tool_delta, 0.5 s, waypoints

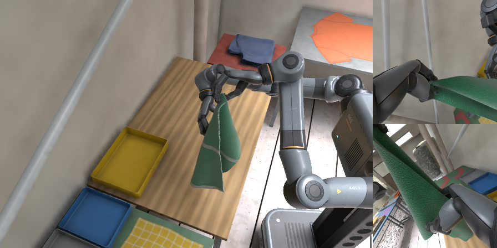R 126 839 710, 64 41 -65, -73 8 -67, 51, tips 17 13 123, 27 80 124, 6 80 124, -16 81 121. L 105 627 653, -56 73 -39, 81 38 -45, 0, tips 16 -43 121, 24 -55 124, 6 -55 124, -13 -50 121. Base. Camera 1234, 0 75 66, 100 0 0

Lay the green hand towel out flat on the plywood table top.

R500505499500500500483t500508500i500491500m500490500r500490500 L500500500t506470482i498521490m500510495r500500500 B500500500
